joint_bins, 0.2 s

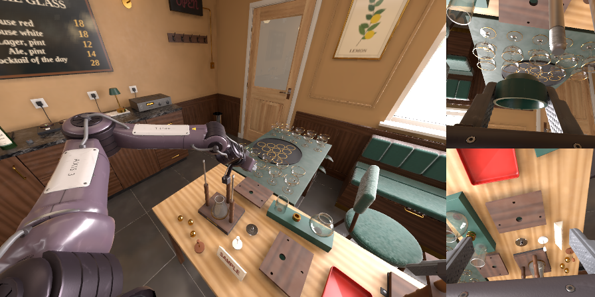R joints 126 77 -110 125 -78 22 73, 407 -241 358, 12 32 -94, -94 34 0, 110. L joints 113 56 -114 110 -47 -20 130, 622 207 352, 70 -11 -71, 16 99 0, 54. Torso joints 776. Base. Head 30 33. Camera 133 44 768, 72 42 -55, 51 -86 0

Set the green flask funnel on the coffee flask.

128 128 128 128 128 128 128 255 138 157 132 144 114 130 124 101 128 128 128 128 128 128
